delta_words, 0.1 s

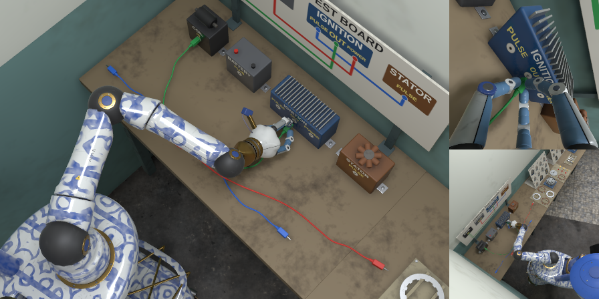R 97 1491 682, 60 52 60, 80 -42 -43, 11, tips 0 -15 146, 9 5 144, -14 7 146. Camera 1550, -4 92 38, 100 5 0

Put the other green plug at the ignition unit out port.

R right 3 up 1 away 2 tipaway 0 close 11t500506497i496498498m507495496
